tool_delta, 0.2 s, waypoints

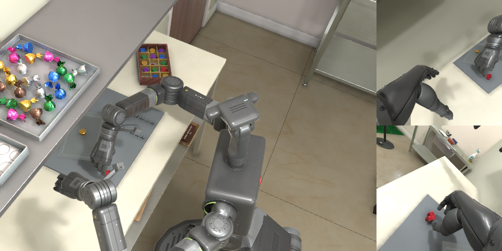R -123 1432 912, -1 100 -2, -27 -2 -96, 19, tips 15 23 124, 15 70 125, 7 44 74, -9 40 66, -21 39 60. L -178 1229 691, -1 98 18, 83 11 -54, 96, tips 15 12 123, 21 -106 124, 4 -106 125, -13 -107 122, -28 -104 102. Base. Camera 1495, 11 77 62, 99 -13 0

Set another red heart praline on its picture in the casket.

R500500503t500500500i500500500m500500500r500500500l500500500 L500500500 B500500500
